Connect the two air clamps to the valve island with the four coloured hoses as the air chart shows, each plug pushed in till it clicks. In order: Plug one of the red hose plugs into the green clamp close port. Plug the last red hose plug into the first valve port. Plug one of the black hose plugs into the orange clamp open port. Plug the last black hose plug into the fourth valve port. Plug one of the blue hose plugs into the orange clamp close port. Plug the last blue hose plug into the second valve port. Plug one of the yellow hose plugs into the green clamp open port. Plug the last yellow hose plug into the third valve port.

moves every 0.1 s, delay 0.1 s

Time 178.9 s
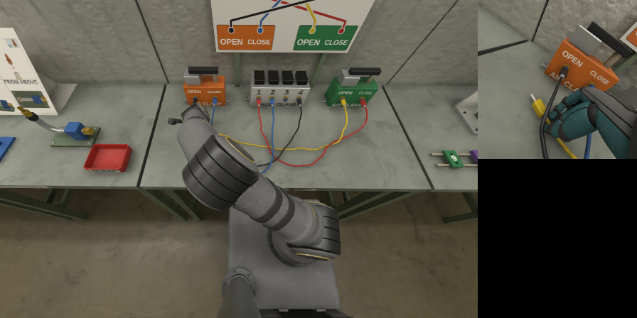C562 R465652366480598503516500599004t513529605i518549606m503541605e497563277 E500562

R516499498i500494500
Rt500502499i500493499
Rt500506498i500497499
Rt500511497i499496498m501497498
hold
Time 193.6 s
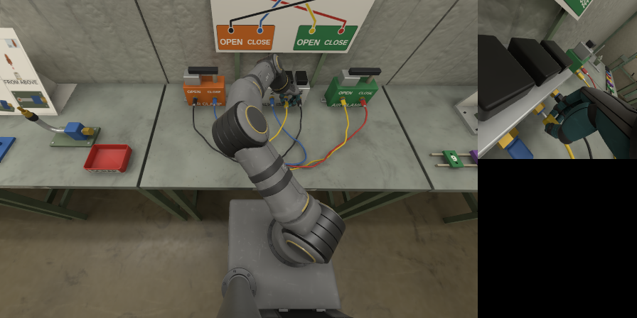C562 R549641386497600508599502513009t513530603i518552605m504551605e503575303 E500562

R500499502t502530484i498478489m500490495
R500499504t503531483i498476489
R500499505t503532482i498475488m501488495
R499499506
R500499506
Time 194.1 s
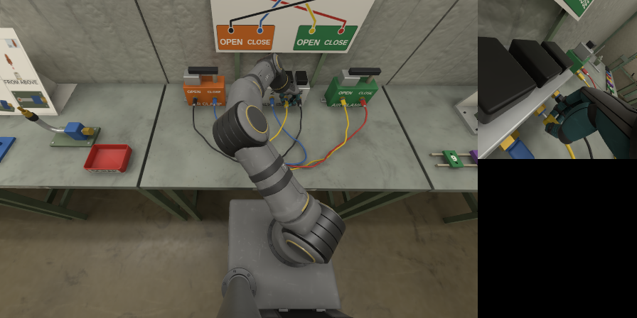C562 R549641387497600508599501513008t513530603i517552605m504551605e503575304 E500562

R500499505
R500499505
R499500506
R499500507
R499500507
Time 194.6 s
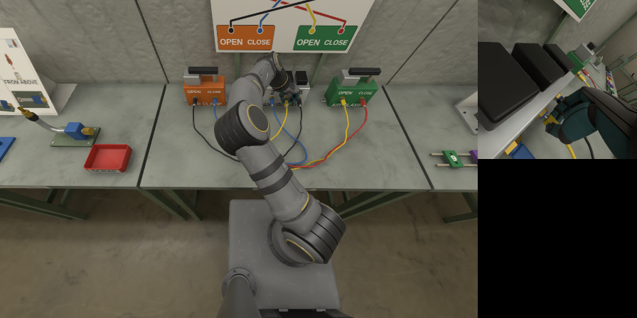C562 R549641388497600508599501513009t512530603i517552605m504551605e504576305 E500562

R499500507
R499500508
R499500508
R500500508
R499500507
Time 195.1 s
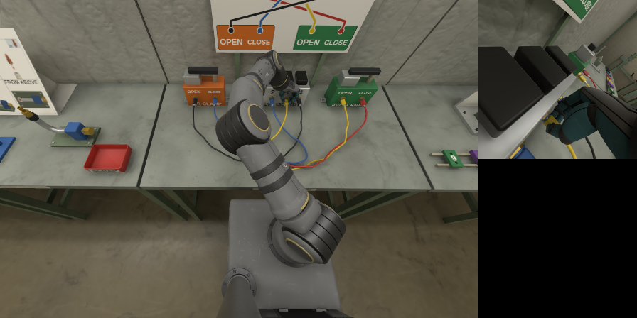C562 R549641390498600508599501513009t512530603i517551605m504551605e505577306 E500562

hold
R499500505
R499500502t506533482
R499500499
R499500497
R499500496
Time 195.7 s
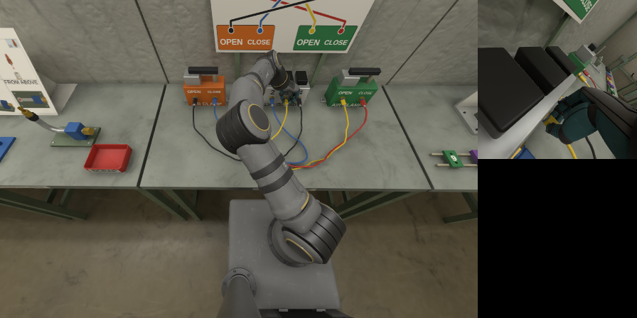C562 R549641389497600508599502513008t513530603i517552605m504551605e504576305 E500562

R500500497
hold
hold
Rt502525488i500480492m500491496
Rt500509497i500493498m500497499
Rt500499500i499500500m500501500
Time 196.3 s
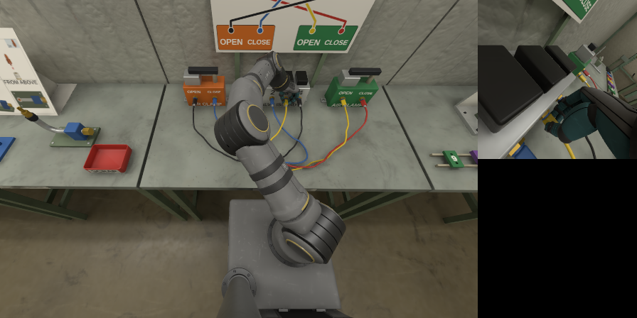C562 R549641388497600508599501513009t515530603i521552606m505551605e504575305 E500562

Rt499499500i496501500
Rt499499500i499502500m500502500
Rt499498500i499502500m500502500
Rt499494500i499505499m500506500
Rt498490500i500507499m499507499
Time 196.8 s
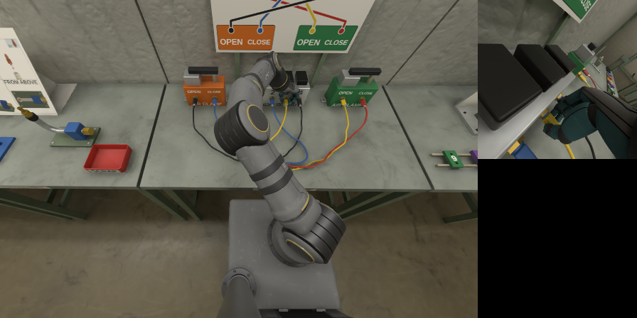C562 R549641388497600508599502514016t515526604i517556606m505555606e504575305 E500562

Rt498492501i500505500
Ri501501500
R501498499
R501488496
R501475490e497489488
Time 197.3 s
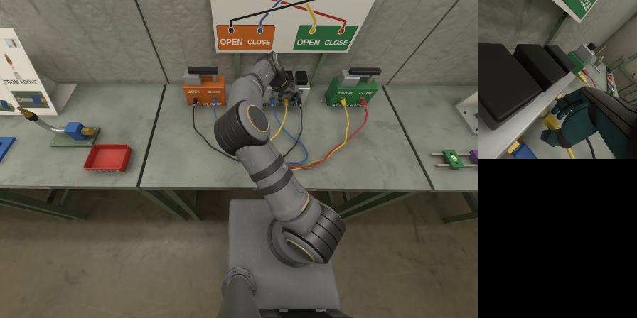C562 R549640388497600508599502514029t513518605i518560605m504560605e504575304 E500562

R501466474500499500500
R501463459500497499500
R501461453499492499500
R501459455499485499500
R501459464498480499500
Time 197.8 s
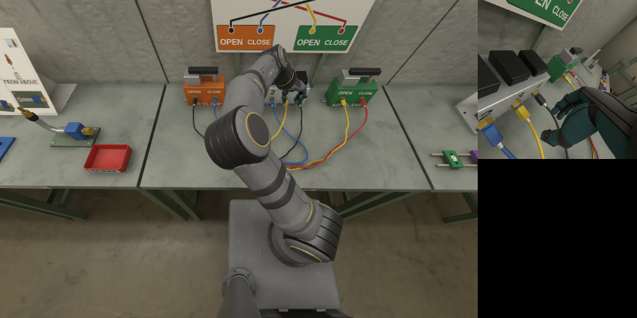C562 R549625374498600509598501521029t513518605i518560605m504560605e503562288 E500562

R501460470498477499500
R501461474498476499500
R501463476498477499500
R501468479499480499500
R501475484499484499500
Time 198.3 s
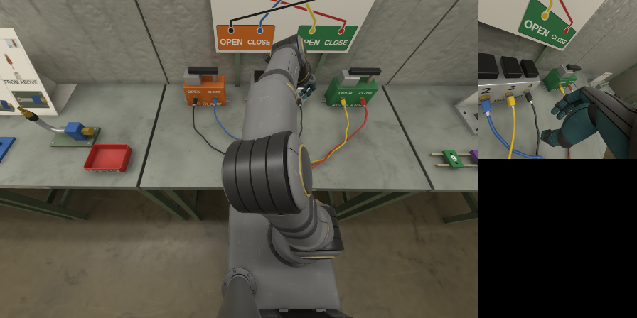C562 R549608362497600506585500552029t513518605i518560605m504560605e512550268 E500562

R501485491499490499500
R501493496
hold
hold
hold
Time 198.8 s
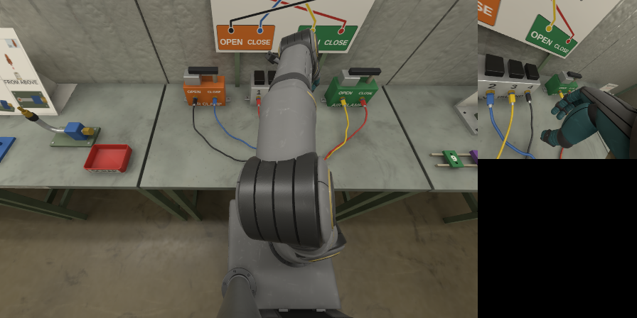C562 R549605359497600505580499559029t513518605i518560605m504560605e514549263 E500562

hold
hold
hold
hold
hold
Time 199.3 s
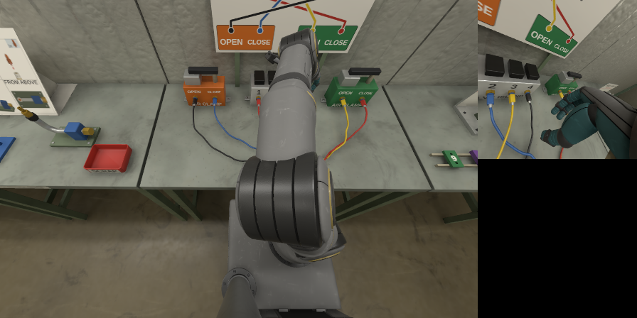C562 R549605359497600505581499559029t513518605i518560605m504560605e514549263 E500562

hold
hold
hold
hold
hold
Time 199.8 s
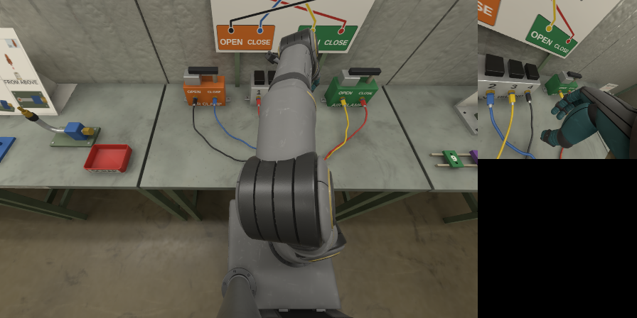C562 R549605359497600505581499559029t513518605i518560605m504560605e514549263 E500562

done
